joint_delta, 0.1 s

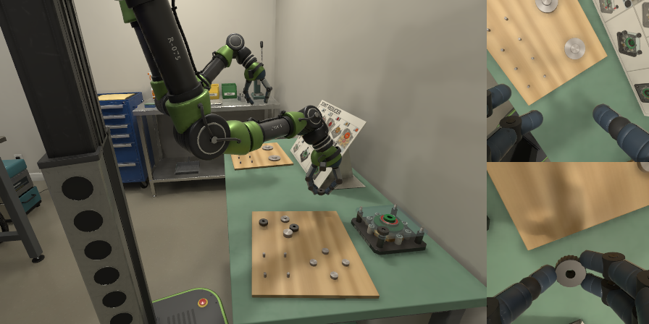R joints -16 8 83 -33 -69 -121, 552 -144 84, -2 1 -100, -79 61 2, 20, tips 0 -18 145, 12 19 146, -12 18 147. L joints 17 5 124 37 -97 127, 512 281 307, 18 3 -98, 66 -75 10, 57, tips 0 31 145, 12 -57 147, -12 -29 147. Torso joints 825. Base. Camera 74 -748 515, 30 86 -41, 94 -34 -3

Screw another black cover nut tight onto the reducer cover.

R605526490610591267485t500508497i500495498m500492497 Lt500500500i500500500m500499500 B500500500
